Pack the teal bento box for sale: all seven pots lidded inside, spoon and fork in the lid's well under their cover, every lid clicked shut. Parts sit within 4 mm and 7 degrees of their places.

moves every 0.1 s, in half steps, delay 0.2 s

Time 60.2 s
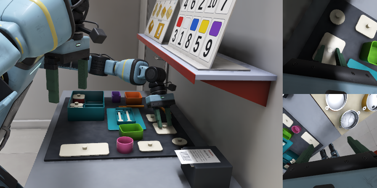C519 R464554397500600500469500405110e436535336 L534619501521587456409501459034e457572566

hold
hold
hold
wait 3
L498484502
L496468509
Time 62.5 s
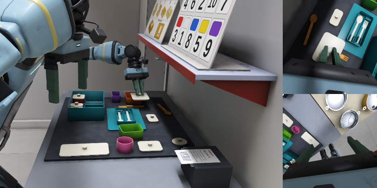C519 R464554397500600500469500405110e437536336 L505605569520587454408501460015e417565608

L482494541
L494496518
L499500504
hold
hold
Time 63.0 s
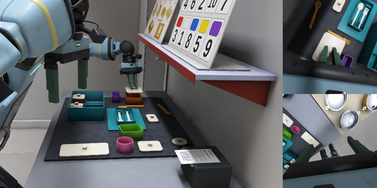C519 R464554397500600500469500405110e437536336 L500604582520587454408500460015e412564611

L499518504498500502500
L497532507499500504500
L499532504
L500522502
L500526500
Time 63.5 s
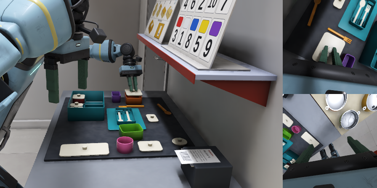C519 R464554397500600500469500405110e437536336 L500609583518587454408498460015e412566610

L500532500
L498530500
hold
hold
hold
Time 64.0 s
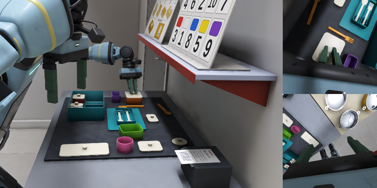C519 R464554397500600500469500405110e437536336 L500611583520586453408500460015e412567610

L498502498
L493476495e500482502
L477444478
L459424460500502500500
L438434440
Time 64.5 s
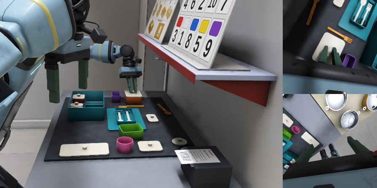C519 R465554398500600500469500405110e437535336 L498605581519587454408498460015e410564611

L425450426
L417466420
L414476416498502500500
L414484414
L414490416
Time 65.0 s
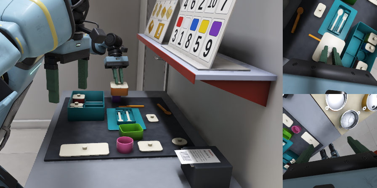C519 R464554397500600500469500405110e436535336 L480593563519587454408499460015e400560615

L419496421
L427500430498502500500
L448502448
L467504468
L484502485
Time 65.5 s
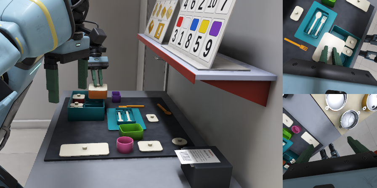C519 R464554397500600500469500405110e436535336 L458591542519587454408500461015e389558616

hold
hold
L502506498
L502514498500498502500
L502526500
L504536499
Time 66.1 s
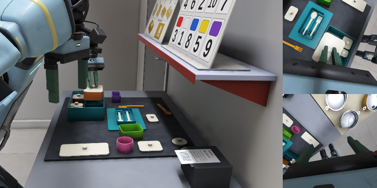C519 R464554397500600500469500405110e436535336 L456593540518587453408499461015e389558616

L502544500
L502548500
L500546502
L500538502
L500528500
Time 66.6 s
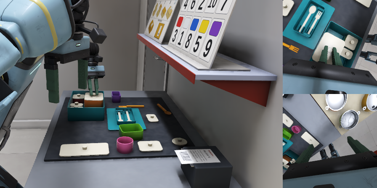C519 R464554397500600500469500405110e436535336 L456604539518587454408498461015e389561616

L500518500
L502508500
hold
hold
L500502500500500500515
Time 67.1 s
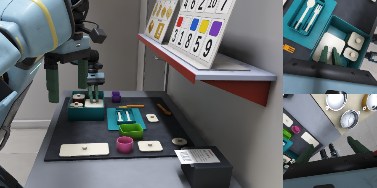C519 R464554397500600500469500405110e436535336 L457609540518587454408498461015e389562616

hold
hold
hold
L500496500
L502474498e504488501
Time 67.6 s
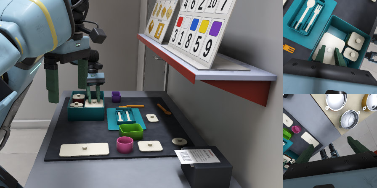C519 R464554397500600500469500405110e436535336 L456610540518587454408498461030e389562616

L507452492
L523452473502500502500
L540468448507500503504
L560482426509500504500
L574490408511500504500e656512446
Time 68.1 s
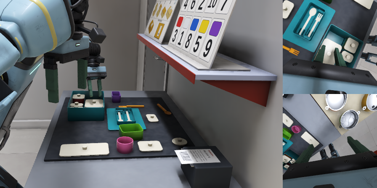C519 R464554397500600500469500405110e436535336 L461600534517588456408498461031e400561614

L578498399511500504500e656504425
L578506399511500504500e642502410
L578514399511500504500e625502399
L580518399511500504500e611500390
L580520399511500504500e597496383
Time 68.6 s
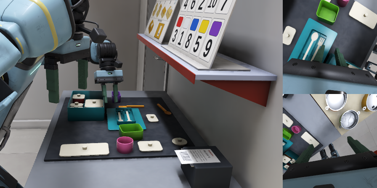C519 R464554397500600500469500405110e437535336 L483600507513593466408499461034e440563593

L580524399513500503500e584496377
L581524401513498503500e569494374
L581526401511500504500e557496365
L576524406511500504500e542496364
L569522413511500502500e529492369
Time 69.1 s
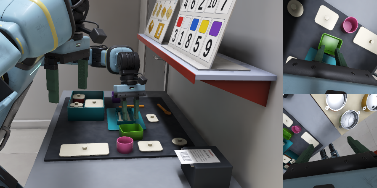C519 R464554397500600500469500405110e437535336 L504606479509597478408499460034e462562558

L553518435506500501500
L534516460504500501500
L519510484
hold
hold
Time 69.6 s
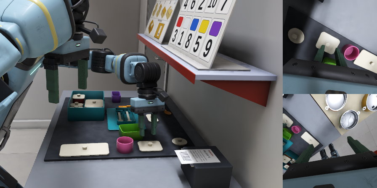C519 R464554397500600500469500405110e437536336 L516611463506599484408499460034e466561533

hold
L506510501500498498500
L511522502502498498500
L508530498
L505532495
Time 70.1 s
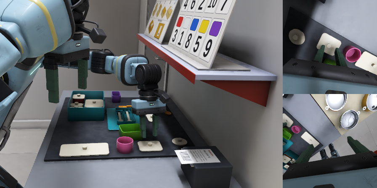C519 R464554397500600500469500405110e437536336 L518613464508599485409501460034e466562533

L503528497
L502520500
hold
hold
L500500500500500500466
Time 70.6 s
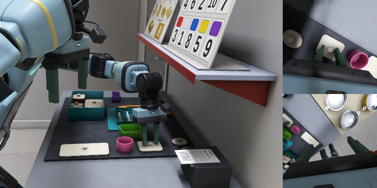C519 R464554397500600500469500405110e437536336 L518619463508599485408501460034e465566531

L500500500
hold
hold
hold
hold
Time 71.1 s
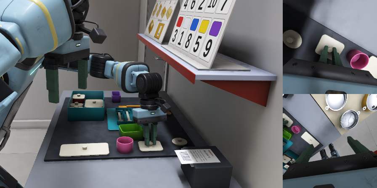C519 R464554397500600500469500405110e437536336 L518619463508599485408501460015e465566531

L500478500
L500456500
L497446503
L490446510500498500500e502466518
L473454528500494500500
L454470545500490502500
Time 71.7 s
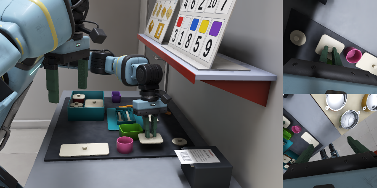C519 R464554397500600500469500405110e437536336 L518610463508598485409501460015e466562532

L443484556498488502500
L439490558498488502500
L451498548498490502500
L468500530500494502500
L485502514
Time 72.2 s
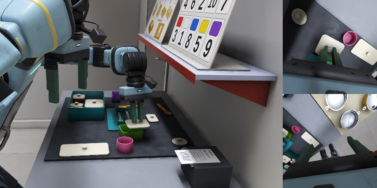C519 R464554397500600500469500405110e437536336 L505604476509598485413501451015e464559550

hold
hold
hold
L497508507500498500500
L495516513
L495520513
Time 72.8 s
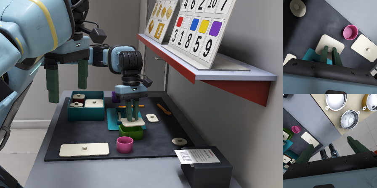C519 R464554397500600500469500405110e437536336 L502604479509598485414500449015e463560556

L496520511
L497520507e497504507
L500522502
L500528500
L500532498
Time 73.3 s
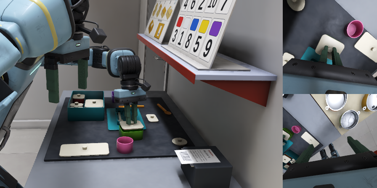C519 R464554397500600500469500405110e436535336 L501609482509599485414500448015e462562559

L500526500
L500526500
hold
hold
L498496502
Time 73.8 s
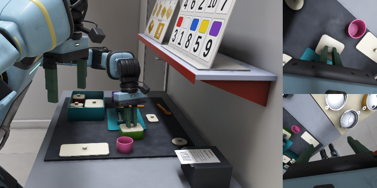C519 R464554397500600500469500405110e436535336 L501611482510598485414501448015e461563559

L496466509
L484442528
L467440554500502500500e479468556
L452450580500504500500e465474581
L442458599500506502500e448482599
